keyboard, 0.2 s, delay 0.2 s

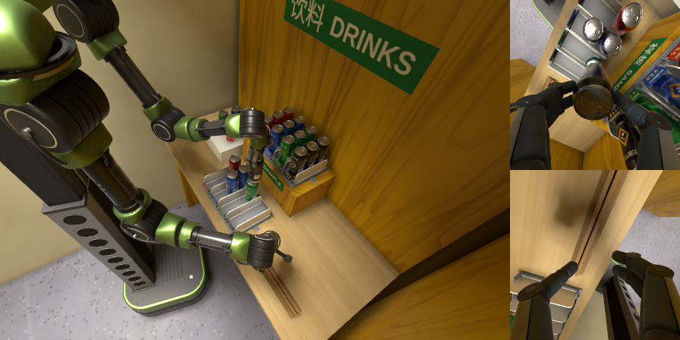R 92 880 322, 0 100 -1, -48 -1 -88, 49, tips 0 -33 145, 12 32 146, -12 33 146. L 54 708 646, -1 100 1, 45 0 89, 49, tips 0 32 145, 12 -34 146, -12 -33 146. Base. Camera 1010, 5 77 64, 100 -6 0

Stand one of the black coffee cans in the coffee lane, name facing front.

L> d6 f19 s11 q3 x15
